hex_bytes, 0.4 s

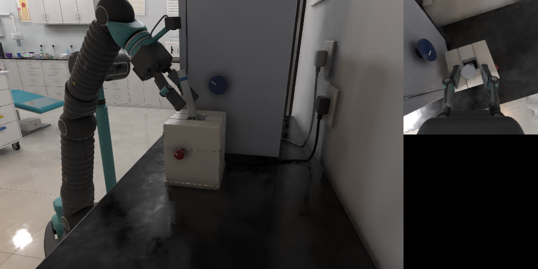R -35 119 539, 64 72 -26, -43 5 -90, 44. Camera 1242, 0 35 94, 100 -1 0

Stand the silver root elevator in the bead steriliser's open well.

6AE8255A08008008006DE
